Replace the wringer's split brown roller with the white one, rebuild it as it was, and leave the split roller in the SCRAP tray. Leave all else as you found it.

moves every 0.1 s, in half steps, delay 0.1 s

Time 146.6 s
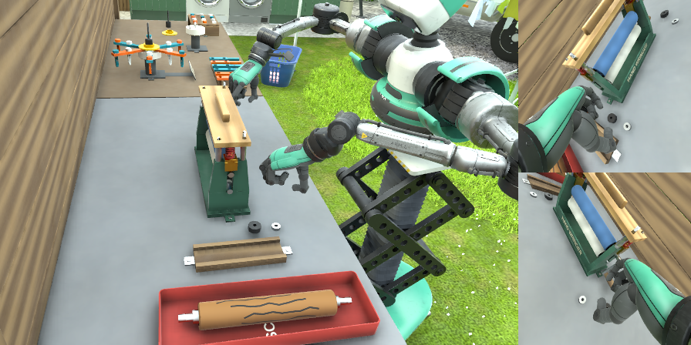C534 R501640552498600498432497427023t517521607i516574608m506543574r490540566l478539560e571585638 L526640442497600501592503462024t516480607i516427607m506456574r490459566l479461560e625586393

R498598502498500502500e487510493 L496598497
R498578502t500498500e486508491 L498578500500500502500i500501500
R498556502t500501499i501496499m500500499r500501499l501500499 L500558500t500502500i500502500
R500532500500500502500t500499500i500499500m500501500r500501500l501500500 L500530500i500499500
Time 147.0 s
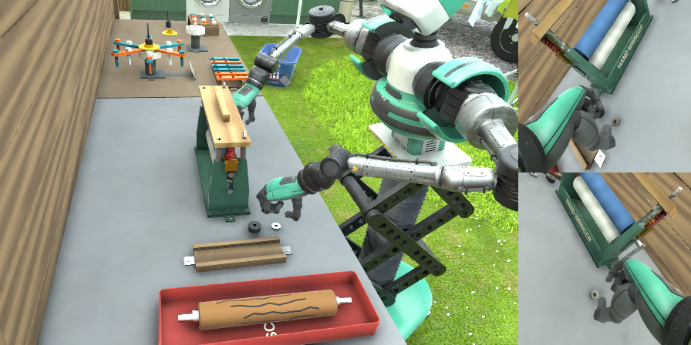C534 R501659552497600496432495427020t516522607i517571608m506543574r490540566l478539560e568588637 L525659441496600502592504462019t516477606i517430608m506456574r490459566l479461560e623590393

Rt500502499i500497499m500500499 L502514500t501500500i500499500
Rt500501500i499502500m500500501 Li500499500
Ri500501500 Lt500498500
hold
hold
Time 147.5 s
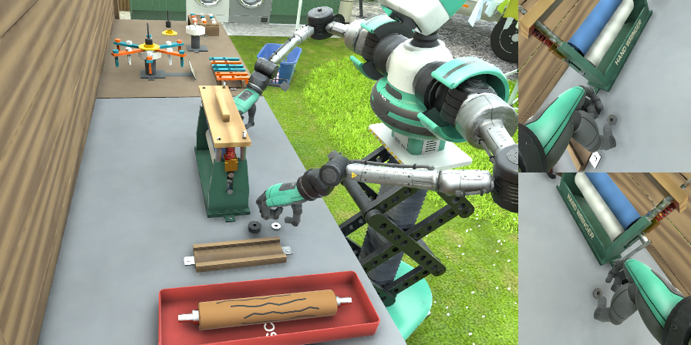C534 R501661552496600496432495427018t516524606i517570607m506543575r490540566l479539560e567589637 L525662441496600502592505462019t517477606i517429608m506456574r490459566l479461560e622590393

R498512502 L498510500502500502500
R497524504 L498522500
R498530502 L500528500502498500500
R498528502 L500526500e492498500
R500526500 L500526500500500500500
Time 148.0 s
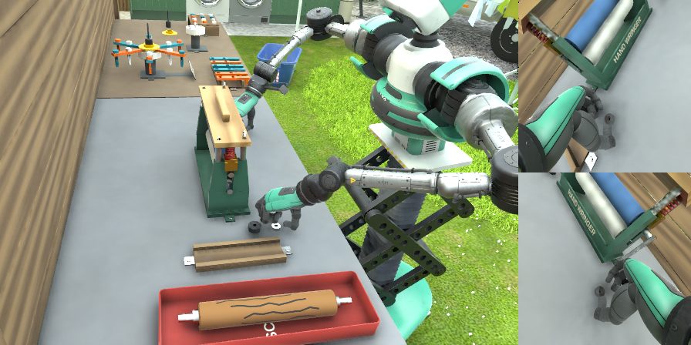C534 R500665552496600496432495427018t516524606i517570607m506544575r490540566l479539560e566589636 L525665441495600503592506462019t517477606i517429608m506456574r490459566l479461560e621591393

R500522500 L498522500
R500514500 L500514500
hold
hold
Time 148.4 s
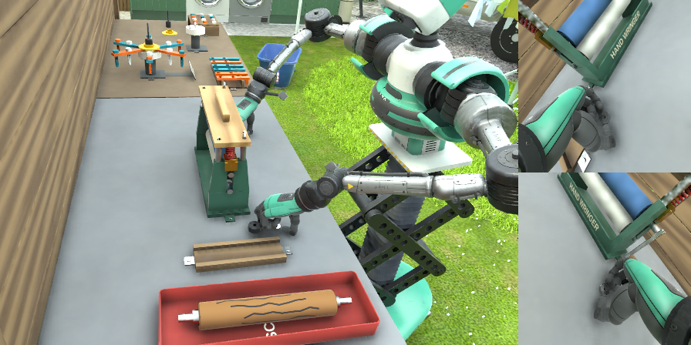C534 R500669552496600496432495427018t516524606i517570607m506544575r490540566l479539560e565590635 L525669441495600503592506462019t516477606i517429608m506456574r490459566l479461560e619591393

Rt501502501i500498500 Lt501498501i500503500
Rt501504501i500495500 L500504500t501496501i501505500
hold
Rt501504501i500495500 Li501505500
Ri501495501 Lt501497500i500505500
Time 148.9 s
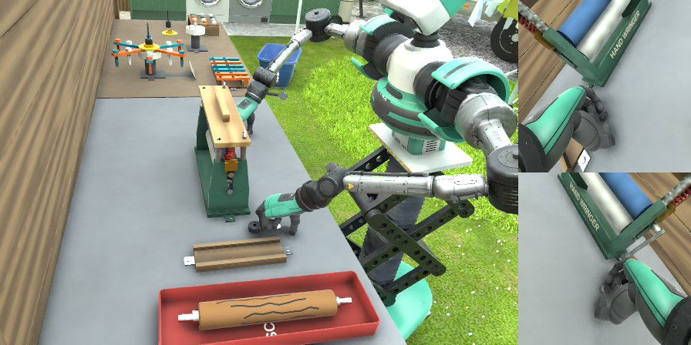C534 R500669552496600496432495427014t516526606i517566607m506543575r490540566l479539560e565590635 L525669441495600503592506462015t517475606i518433608m506456574r490459566l479461560e619591393

Li500505500
Rt501502501i501495500 Lt501497500i500505500
Rt501503501i501494500 Lt501497501i501505500
Rt501499500i500499499 Lt500500501i500501500
